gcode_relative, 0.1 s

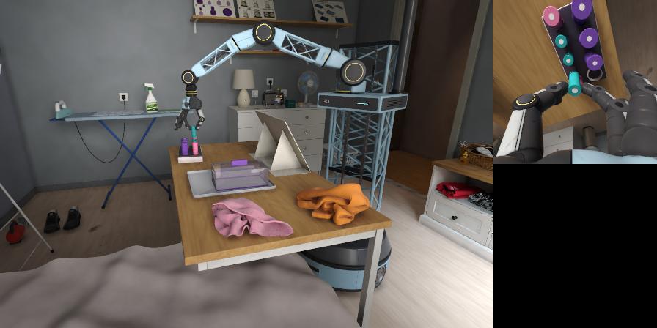R 674 -618 933, 0 0 -100, 63 -77 0, 19, tips 0 -22 175, 30 94 177, 0 20 177, -30 100 175. Base. Camera 1487 837 1223, -61 -73 -30, -77 64 0

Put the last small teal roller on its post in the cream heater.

G91 G1 X-0.7 Y0.3 Z-3.3 A-0.8 B-0.2 C0.0 S4.0
